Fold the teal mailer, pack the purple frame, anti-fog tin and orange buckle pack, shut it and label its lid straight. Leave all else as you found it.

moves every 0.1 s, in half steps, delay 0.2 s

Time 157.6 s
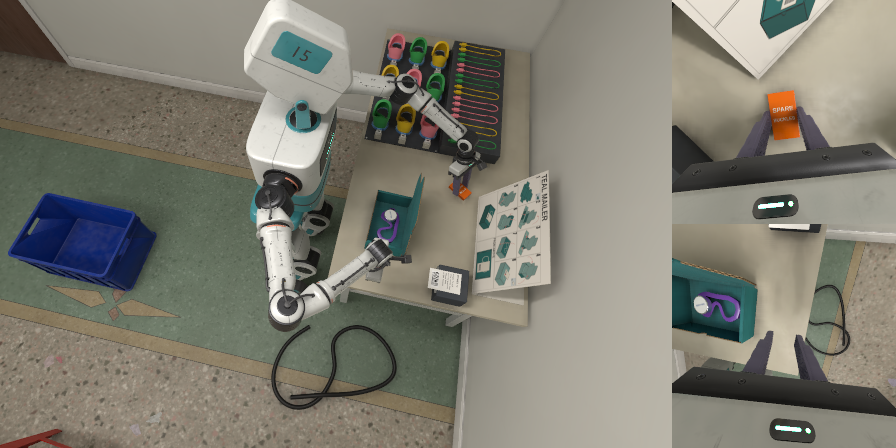C566 R538814352509598515478517404040e472734298 L634840447518596479424500434047e562754503

L438418528500492500500
L415444545500484500500
L401468554499478501500
L395484556500474503500
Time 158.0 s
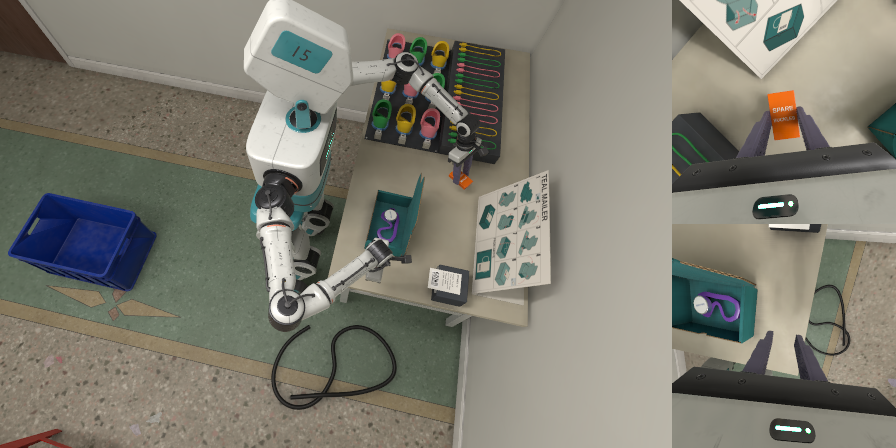C566 R538814352509598515478517404040e472734298 L624822452520596480427501431047e558743522

L390494548500470503500e452486579
L385498538500468503500e456486564
L381500525500466503500
L380500515500462503500
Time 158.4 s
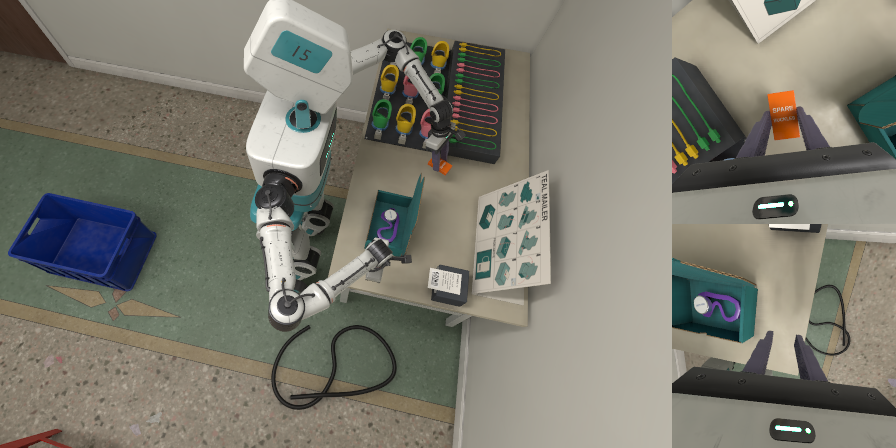C566 R538814352509598515478517404040e472734298 L601818463524596484443501418047e548740540

L381502508500460503500
L385502496500462503500
L408504456500474503500e537506458
L438506415e568504410
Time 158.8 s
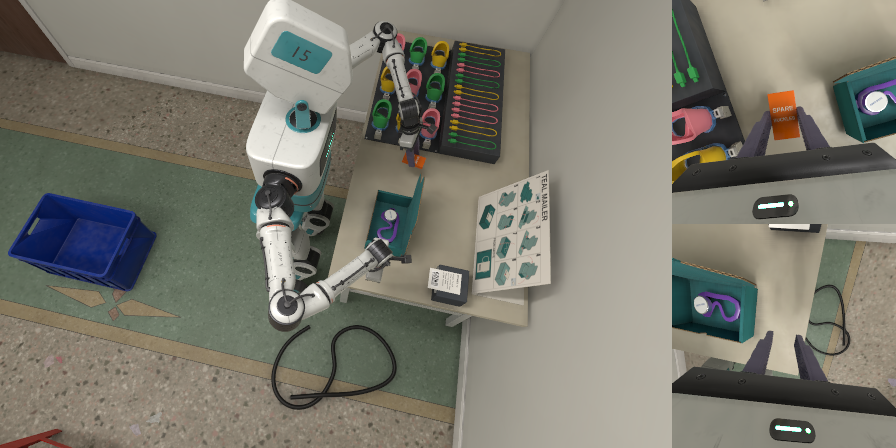C566 R538814352509598515478517404040e472734298 L575818466527596491468500405047e544741544

L461506390501496501500e578510380
L471506383e568514373
L473504383499500501500e551508370
L475504381
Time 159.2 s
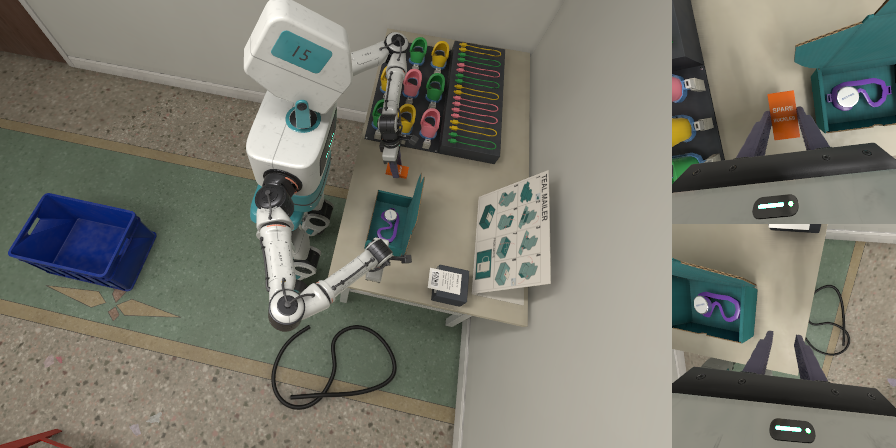C566 R538814352509598515478517404040e472734298 L563819447527596494477501403047e559743521

L476504380
L475504381
L473504383e499508377
L476502385
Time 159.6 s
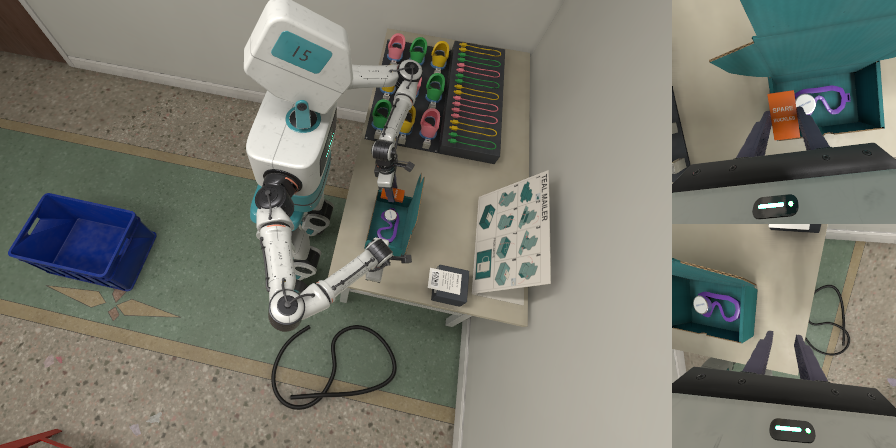C566 R538814352509598515478517404040e472734298 L557820421527596494477501403047e564746492

L480502409
L487502439
L496502467
L499500487
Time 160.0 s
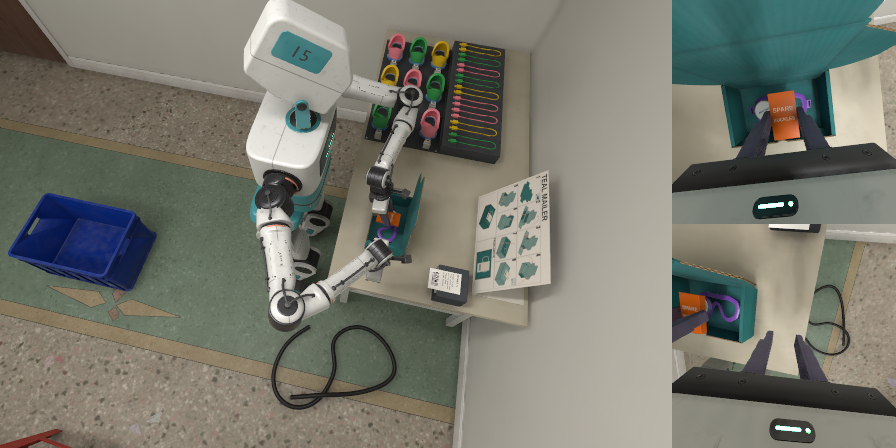C566 R538814352509598515478517404040e472734298 L552820399527596494477501403047e561747472

L499500496
hold
hold
L501500501
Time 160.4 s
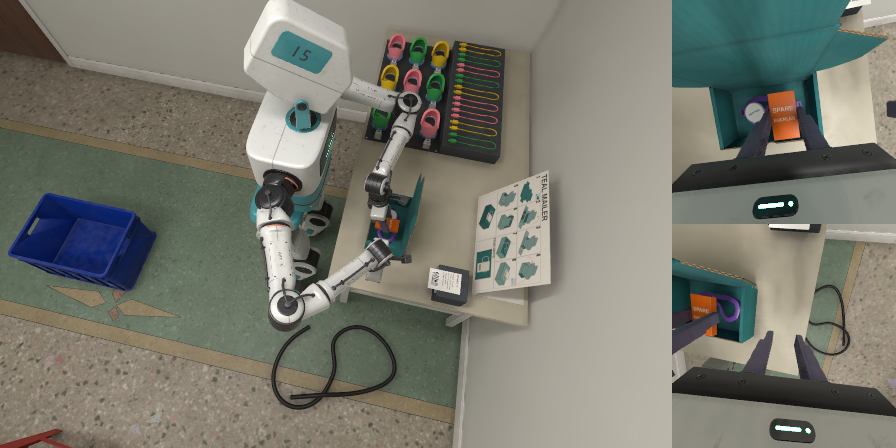C566 R538814352509598515478517404040e472734298 L552820396527596494476500403047e561748470

hold
hold
hold
L501498501
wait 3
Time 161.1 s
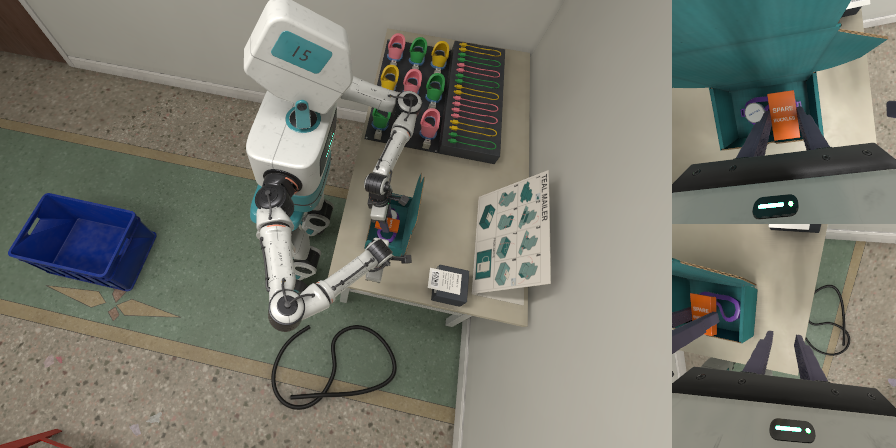C566 R538814352509598515478517404040e472734298 L552820397527596493476500403047e561747471

L504522499
L507546499
L508566497
L510572496e493532496
L508558497
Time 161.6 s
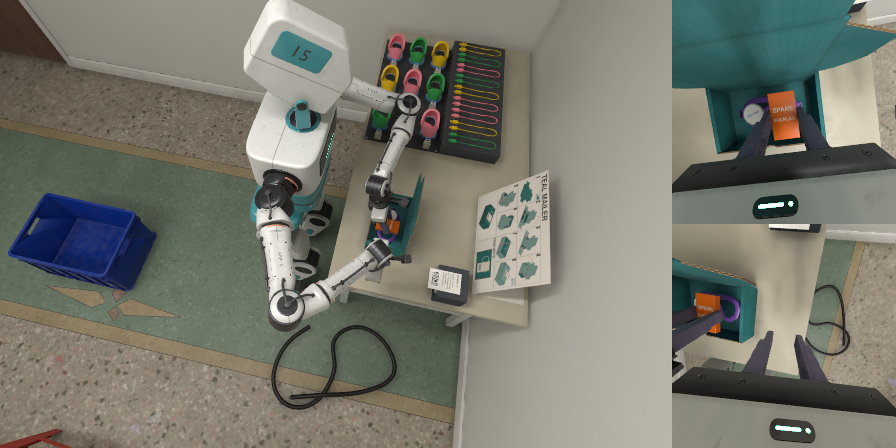C566 R538814352509598515478517404040e472734298 L553827396527596494476500403047e560752470

L504536499
L501524499500502500500
L501516499500502500515
hold
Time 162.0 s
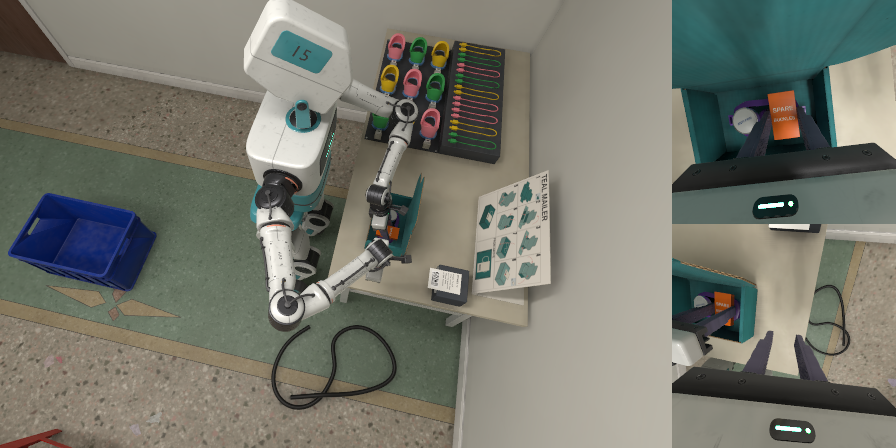C566 R538814352509598515478517404040e472734298 L554838396527596494476500403047e559757470

hold
hold
hold
L501500501
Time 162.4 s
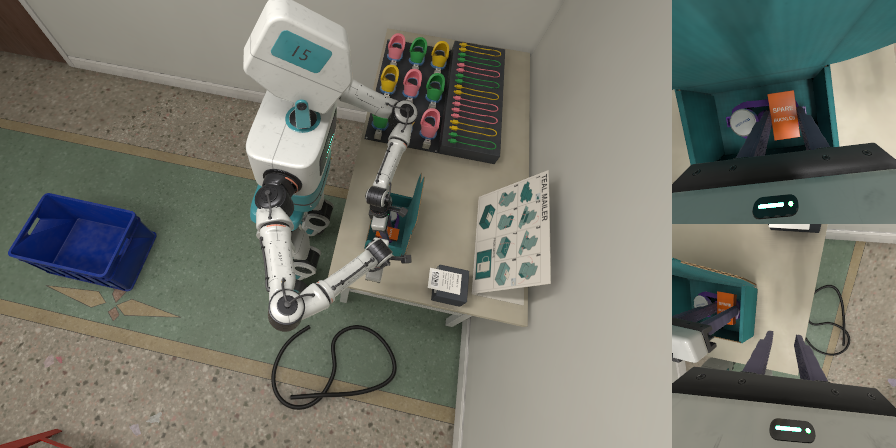C566 R538814352509598515478517404040e472734298 L554840396527596494476500403061e559757469

hold
hold
hold
L496474501
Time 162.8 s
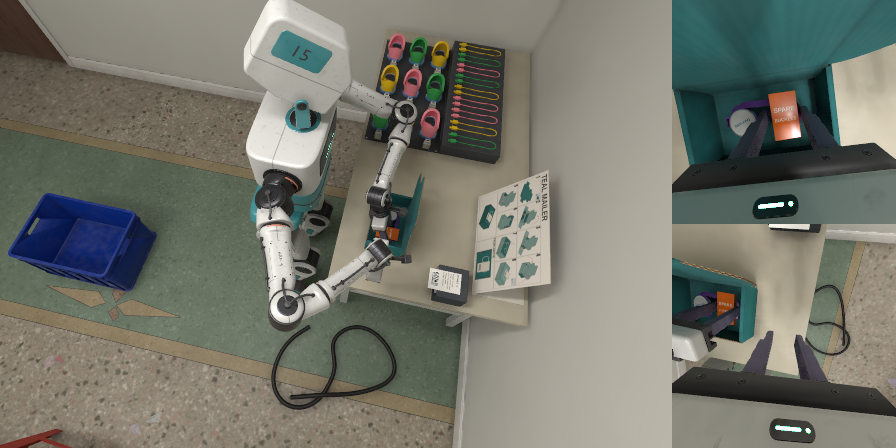C566 R538814352509598515478517404040e472734298 L555840396527596494476500403062e559757470

L493446501
L490424501e508458500
L489418503e507456499
L492442503e506468503
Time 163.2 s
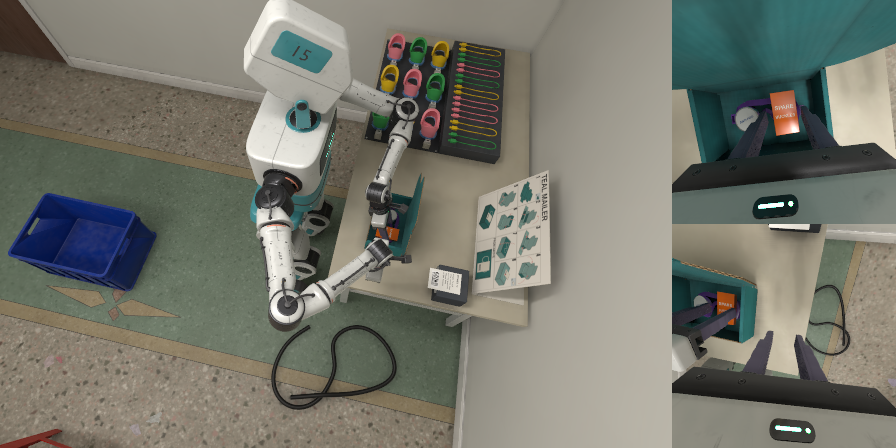C566 R538814352509598515478517404040e472734298 L553830396527596493476500403062e560752470

L496476501
L500494500
hold
hold
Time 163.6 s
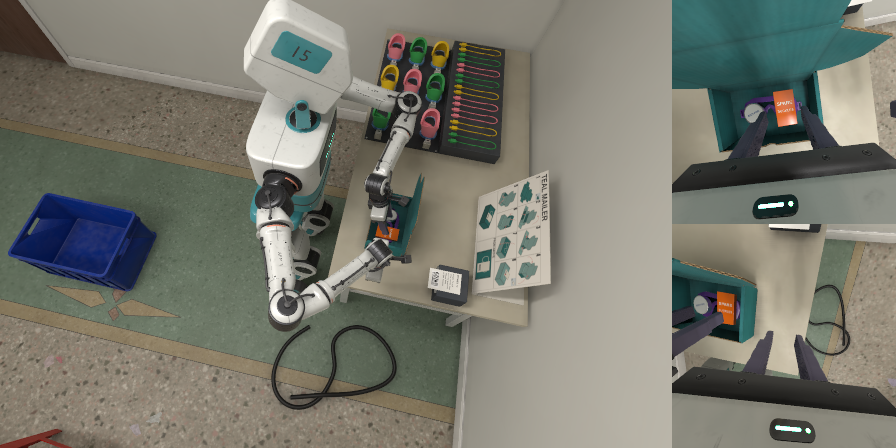C566 R538814352509598515478517404040e472734298 L552822396527596493476500403062e561748470

hold
B496500500
B484500500
B469500500
B456500500
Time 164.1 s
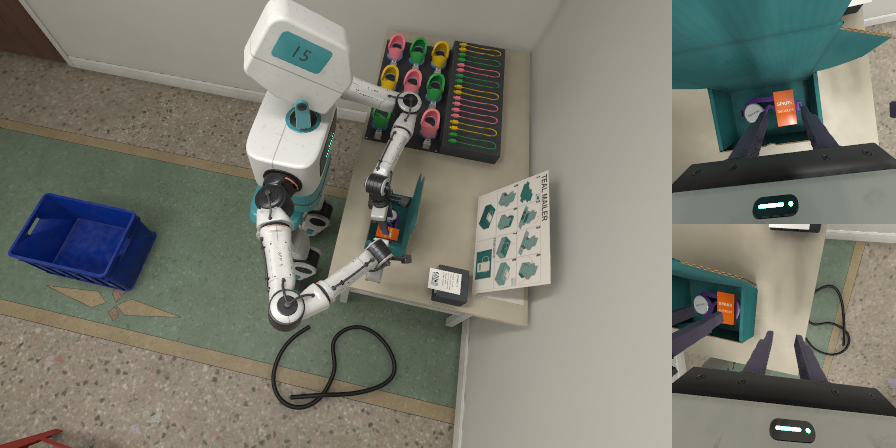C566 R537814352509598515478517404040e470734298 L551822397526596494476500403062e558748471

B448500500
B445500500
B449500500
B459500500
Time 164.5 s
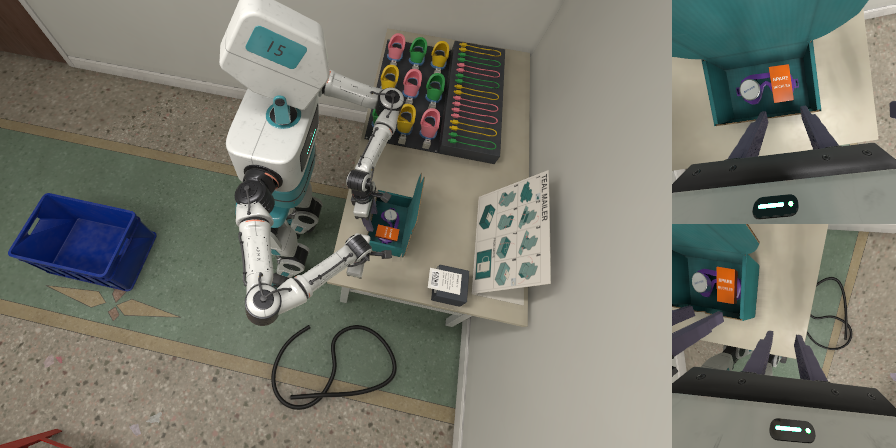C566 R518814357509598515478517404040e449734303 L532822401526596494476500403062e538748476

B472500500
B488500500
hold
hold
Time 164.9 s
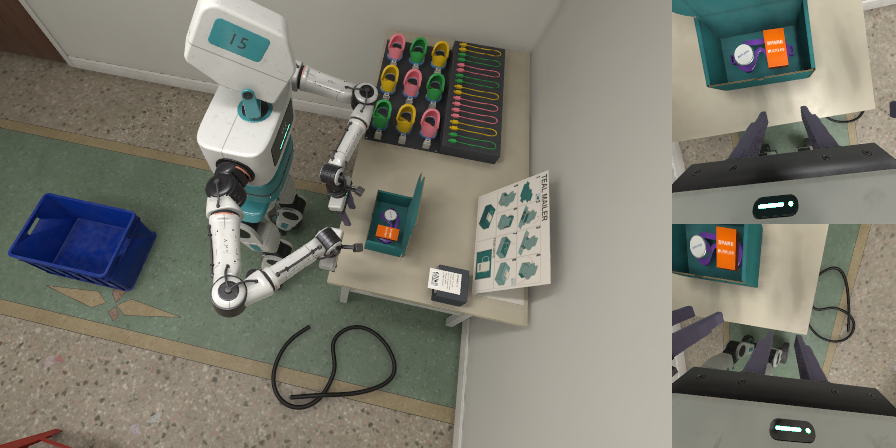C566 R502814360510598515478517404040e435734306 L515821405527596493476500403062e525748479

hold
hold
hold
hold
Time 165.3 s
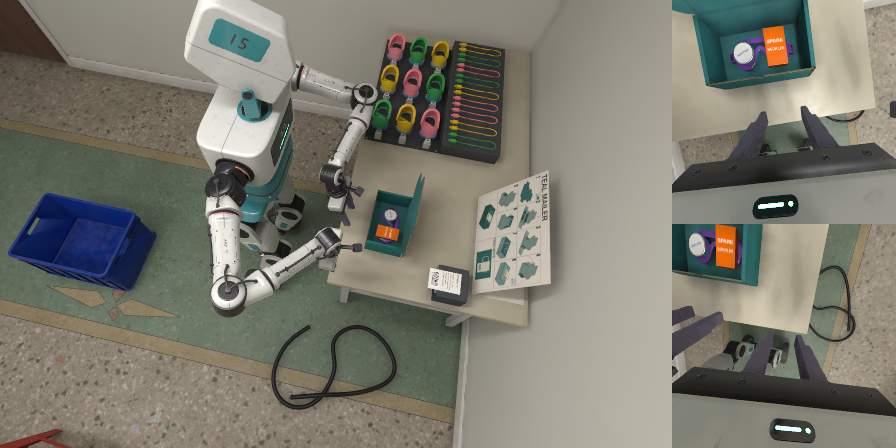C566 R503814360509598515478517404040e436734306 L516822405527596494476500403062e525748479

R518478504503486492500 L520482511500516500500
R540454509504468482500 L542462526500536497500
R558434513506454475500 L562448537500552497500
R568422517507446470500 L572438544500560497500
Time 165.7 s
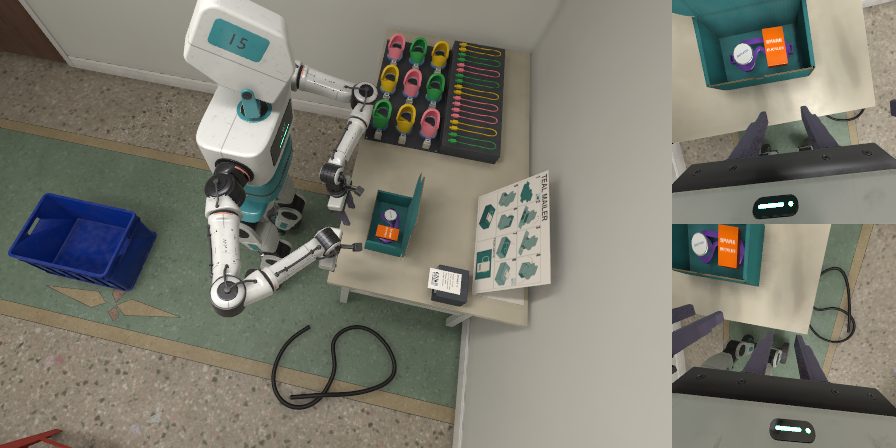C566 R505811361513598518486519403040e436734306 L519819406526596491468500405062e527745485

R574416517509442466500 L578432547500564497500
R574416517509442466500 L578432547500566497500
R574418517509442466500 L581434547500566497500
R575420519509440466500e535486510 L581438550501566496495
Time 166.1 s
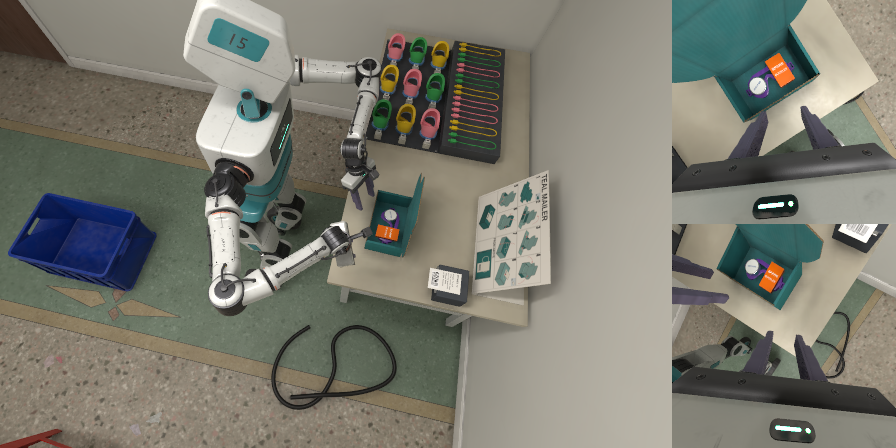C566 R520794364525592531531523408040e438732307 L535805416522595480429501429062e528737507

R575434521509440466500e544488513 L579448557501564496500
R576446526507442465503 L579456562501564496488
R578460530507442465500 L582464568501564496500
R579468531509442466505 L583470569500562497483
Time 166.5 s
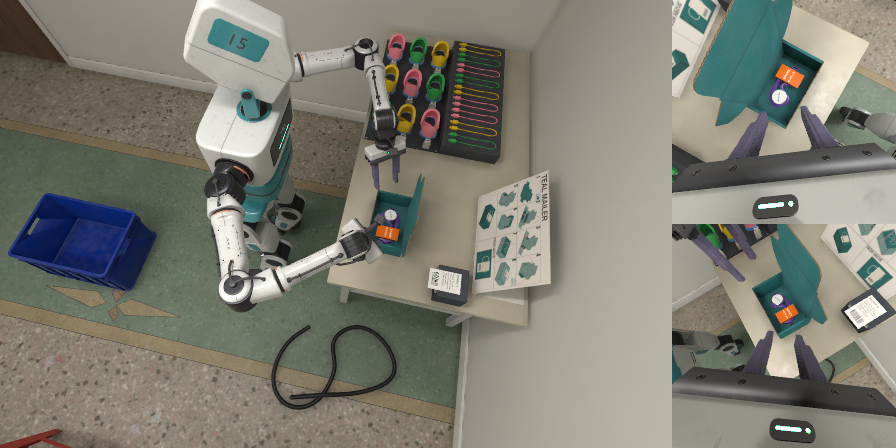C566 R536778369529582549572515432040e449730310 L552792428511595471404503471062e526735521

R583476527509446469500 L588476565500558497500
R585484520506454472500 L586484553501550496500
R571498506504474482500 L571498526501530496500
R552510493 L552510502
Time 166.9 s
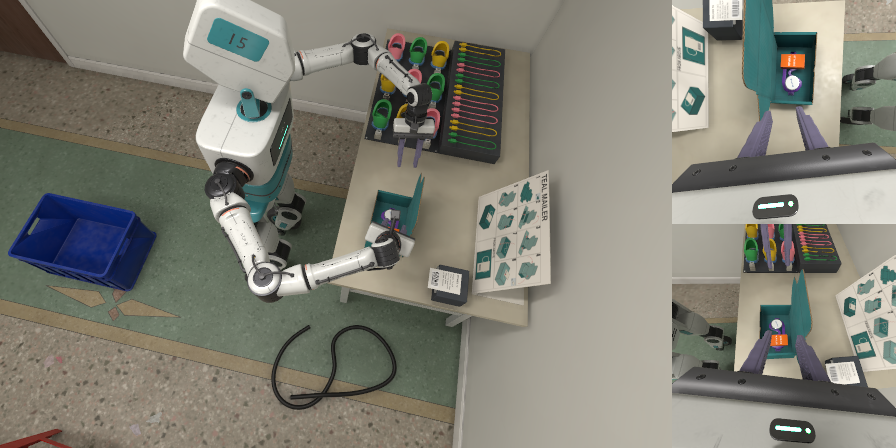C566 R554771375523572565595498469045e468733320 L571786442499595468401504515045e526735520

R531510489e525496520 L530510493501502499500
R514504494 L514506494
hold
R501500499499500499500
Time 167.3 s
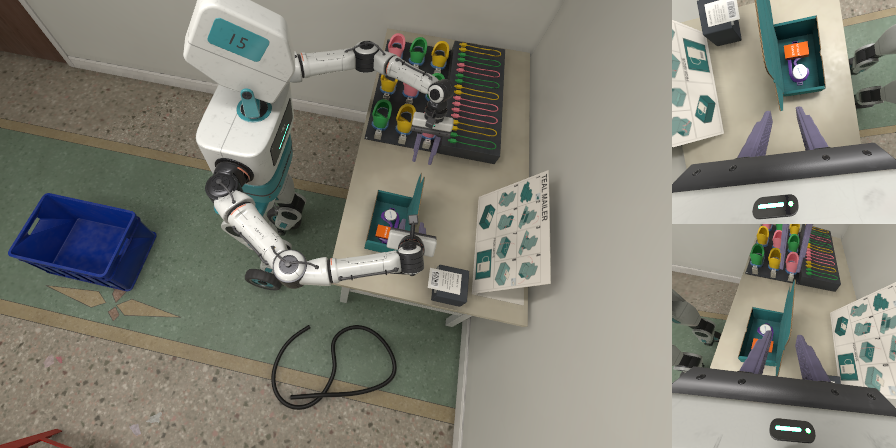C566 R564772375521570568597494476045e475734325 L581787443496595468403504524045e527736513

hold
L501500501
R501502501 L501504499
R508516511 L501522490
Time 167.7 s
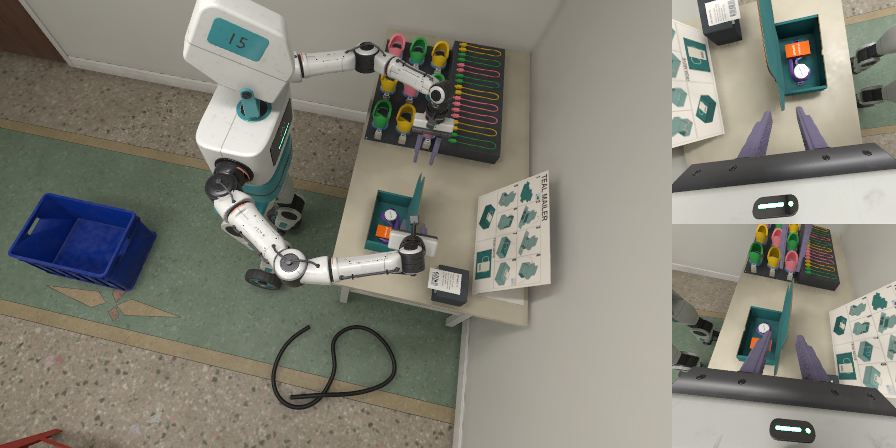C566 R564772375522570568597493476045e475734325 L581787443497595469403505524045e527736513

R516534524 L501542479e503512486
R517542534 L500552477
R514542537 L500552480
R511540540 L499554482
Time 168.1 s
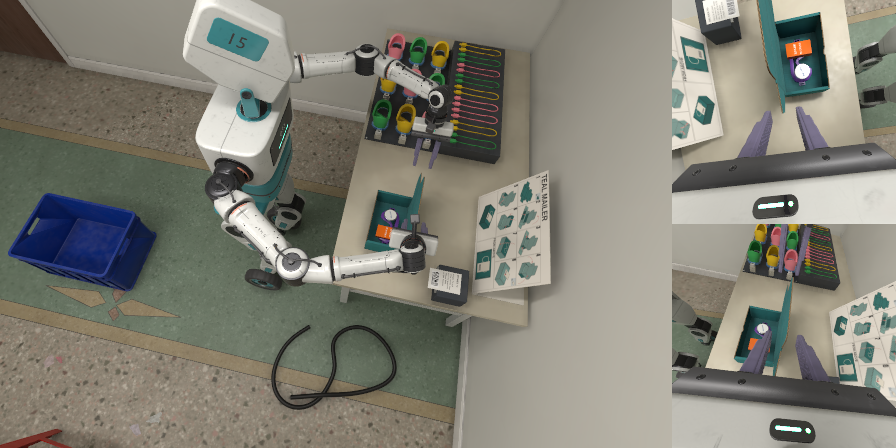C566 R566777378522570568597493476045e477736327 L581793440497595469403505524045e528738511

R513540538 L500550483
R511532531 L499542487
R507524521500500500460 L499528490501500499460
R503512511500500500460 L499514496501500499460
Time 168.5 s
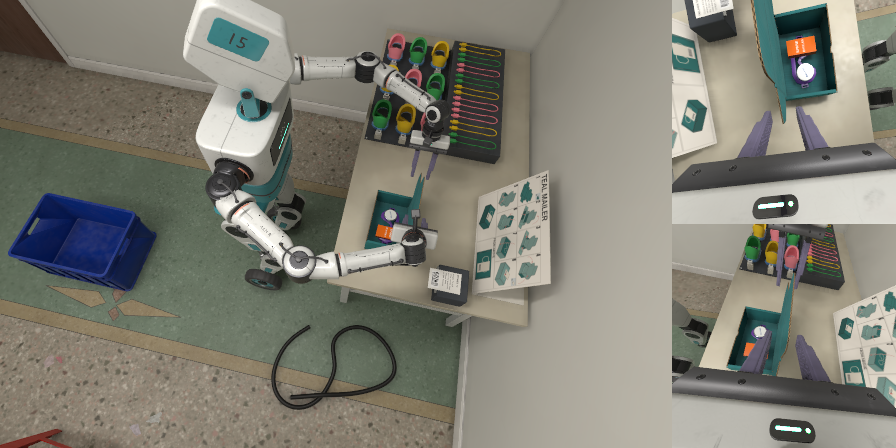C566 R569786386521570568597493477045e480740330 L581805437497595469403505524045e528744508

R500504503500500500460 L500504497499500499460
R500500500
R500500500500500500476 L500498500500500500463
hold
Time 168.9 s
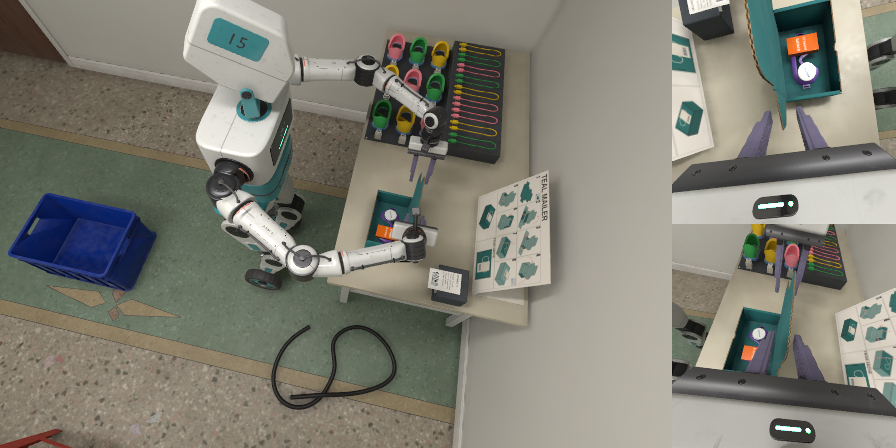C566 R570788388522570568597493476013e481741331 L581807436498595469403506524026e528745508

L499500499
hold
R501500499497502497500
R500502500496502484500
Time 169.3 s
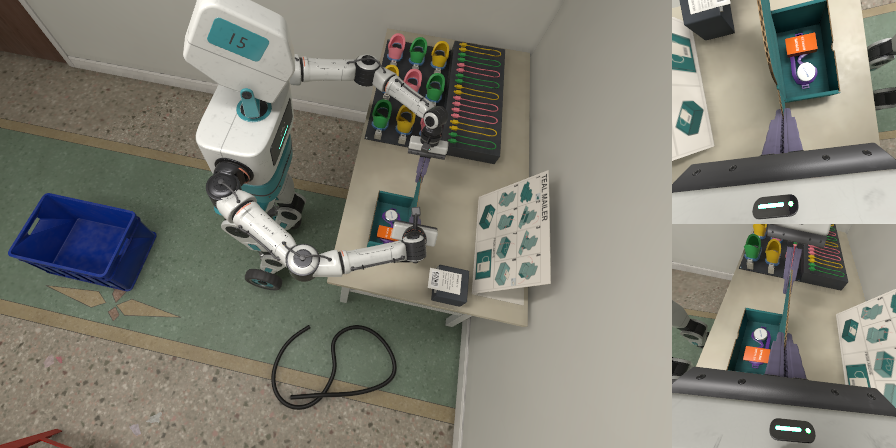C566 R569788389521570568597493477002e481741331 L581807436498595469403505524002e528745508

R494502500493502470500e458496455
R492504500489504458500 Le500494503
R490506501487502448500
R490508501485502442500
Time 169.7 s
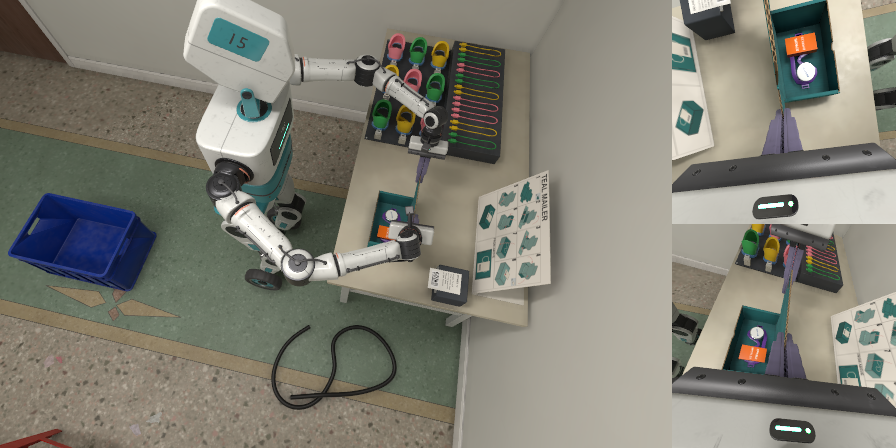C566 R568788389531569565595478478002e473741323 L581807436498595469403506524002e528745508

R490510501485502442500
R492512500486502443500
R493512499486502443500
R496512499489500452500
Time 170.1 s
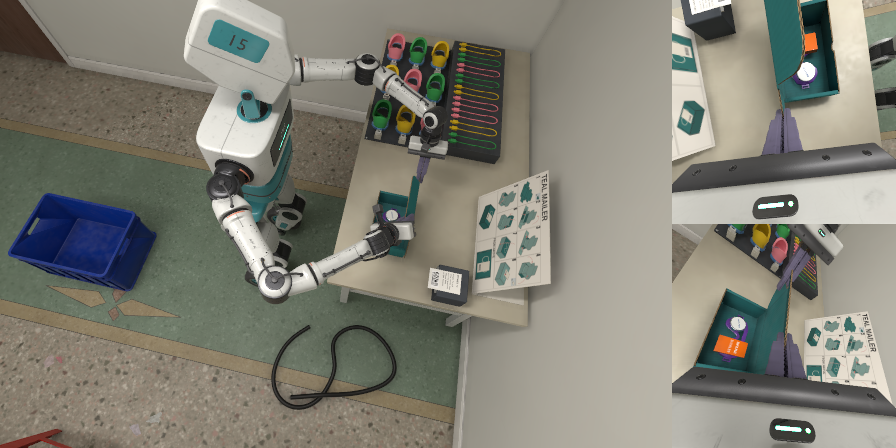C566 R566789390559556558577438482002e459745314 L581807436499595469403506524002e528744509

R496510501490500462500 L497500500
R497510503492500463500
R497510503490500462500
R497510500492500460500
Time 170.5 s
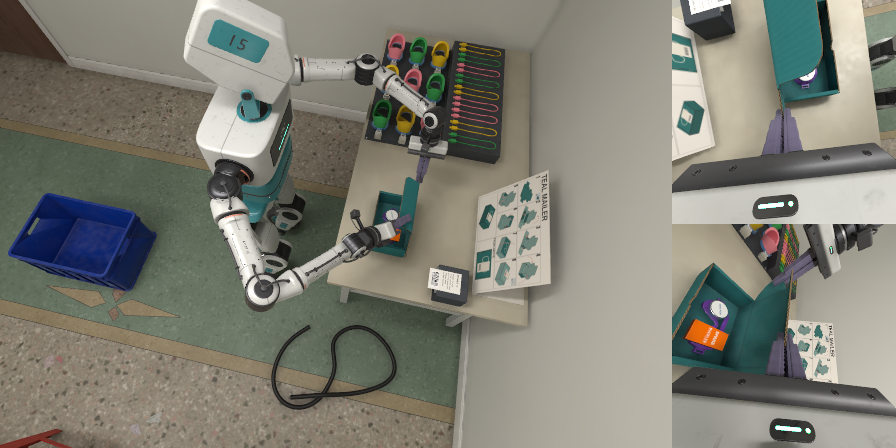C566 R564791390575537554551415488002e452753312 L581807436498595469403506524002e528744508

R499510501492500460500
R499510501493500465500
R499508501493500473500
R500506500496500484500
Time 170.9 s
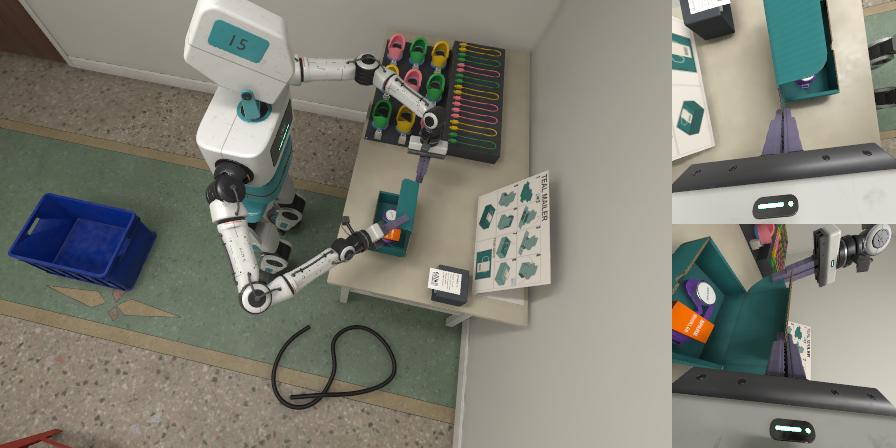C566 R564793390583517553524403494002e443774316 L581807436498595469403506524002e528744508

R501502501499500499510
R504498501504500518507
R504494501508500534525
R503492500508500537500
